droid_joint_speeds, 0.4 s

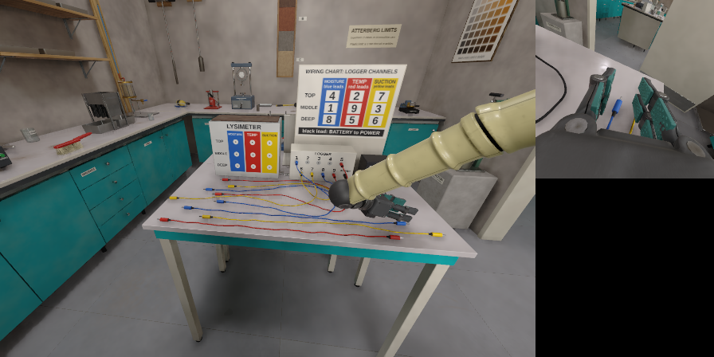R joints 137 23 27 114 77 99 145, 722 -375 916, 21 -92 -33, -97 -23 1, 41. Torso joints 441. Base. Camera 141 9 1318, 88 9 -47, 10 -99 0

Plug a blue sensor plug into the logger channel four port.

[-0.04, 0.00, -0.01, 0.01, -0.03, -0.02, 0.03, 0.77, 0.000, 0.000, 0.000, 0.000]
